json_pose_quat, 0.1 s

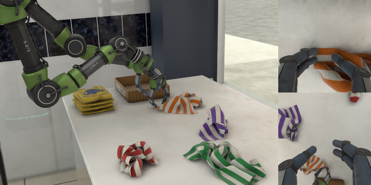R 591 -141 202, 26 0 -97, -95 18 -26, 35, tips 0 -27 146, 12 26 147, -12 26 146. L 728 150 25, 0 0 -100, 100 6 0, 30, tips 0 24 146, 12 -23 146, -12 -23 146. Base. Camera 132 -1485 644, 27 91 -30, 95 -30 -5
{"right": {"position": [0.591, -0.141, 0.202], "rotation": [0.102, -0.636, 0.760, -0.083], "gripper": 0.035, "thumb": [0.000, -0.027, 0.146], "index": [0.012, 0.026, 0.147], "middle": [-0.012, 0.026, 0.146]}, "left": {"position": [0.728, 0.150, 0.025], "rotation": [0.002, 0.686, 0.728, 0.001], "gripper": 0.030, "thumb": [0.000, 0.024, 0.146], "index": [0.012, -0.023, 0.146], "middle": [-0.012, -0.023, 0.146]}, "base": [0.000, 0.000, 0.000]}

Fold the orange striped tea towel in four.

{"right": {"thumb": [0.000, -0.027, 0.145], "middle": [-0.012, 0.026, 0.147]}, "left": {"position": [0.728, 0.149, 0.018], "rotation": [0.003, 0.688, 0.726, -0.002], "thumb": [0.000, 0.024, 0.145]}}
